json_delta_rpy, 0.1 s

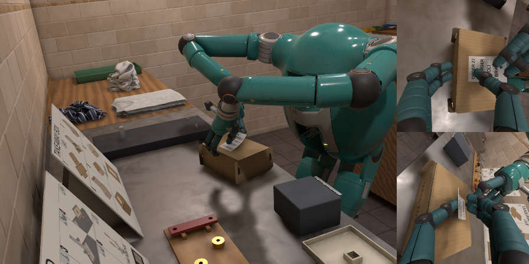R 449 -15 115, 56 72 -40, 58 0 82, 15, tips 0 -17 145, 12 15 147, -12 15 147. L 526 4 100, -19 -49 -85, -98 2 21, 39, tips 0 28 145, 12 -28 146, -12 -28 147. Base. Camera 1151 813 542, -52 -77 -36, -81 59 -10

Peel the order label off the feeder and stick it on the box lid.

{"left": {"position": {"x": -0.4, "y": -0.1, "z": -3.6}}}
